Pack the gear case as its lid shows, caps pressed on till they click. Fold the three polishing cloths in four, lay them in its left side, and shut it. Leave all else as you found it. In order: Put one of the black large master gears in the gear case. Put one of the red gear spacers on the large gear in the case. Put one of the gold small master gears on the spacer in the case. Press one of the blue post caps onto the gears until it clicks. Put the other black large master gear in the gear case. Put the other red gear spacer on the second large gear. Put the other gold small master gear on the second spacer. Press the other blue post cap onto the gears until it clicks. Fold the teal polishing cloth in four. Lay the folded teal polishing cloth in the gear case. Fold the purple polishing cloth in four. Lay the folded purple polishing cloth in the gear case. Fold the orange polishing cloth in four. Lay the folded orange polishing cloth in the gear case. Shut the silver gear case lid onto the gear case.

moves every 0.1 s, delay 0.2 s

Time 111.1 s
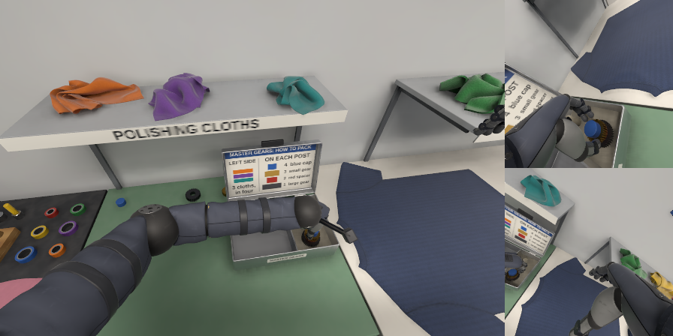C543 R613554326500600500499500600096t515488623i521606624m504606625r487607622l472604602e643549241 L551646344500600500443500418041t515481624i524425626m506425625r490460562l479461556e457590308 E500543

Lr500500502l500500501
Lr500500502
Lt500496500i499506500m500505500
hold
Lt500496501i500506500m500505500
Lt500497501i500506500m500505500
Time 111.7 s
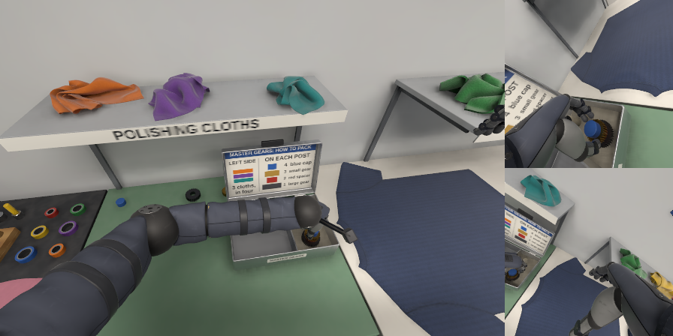C543 R613554326500600500499500600096t515488623i521606624m504606625r487607622l472604602e643549241 L551646344500600500443500418038t515480624i524428626m506427626r490460566l479461559e457590308 E500543

Lt500496500i500506500m500505500
Lt500494500i500503500m500501500
Lt500494499i500500499
Lt500497499i500504499m500503499
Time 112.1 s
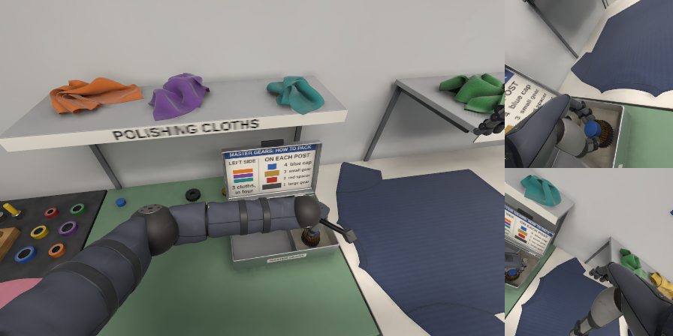C543 R613554326500600500499500600096t515488623i521606624m504606625r487607622l472604602e643549241 L551646344500600500443500418029t515476625i524433626m506431626r490460566l479461559e457590308 E500543

Lt501493498i499507498m500506498r500500499l500500499
Lt501488497i499510498m500509497r500500497l501500497
Lt501486497i498510498m499509497
Lr500500497l501499497
Lt502486496r500500497l501500497
Ll500500498
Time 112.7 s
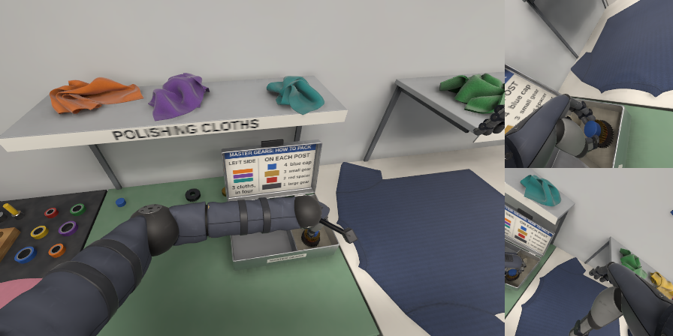C543 R613555326500600500499500600096t515488623i521606624m504606625r487607622l472604602e643549241 L551646344500600500443500418025t515474624i524435625m507433625r490460564l479461558e457590307 E500543

Lr500500497l500500498
L499499499
L499498499r500499497l500499498
hold
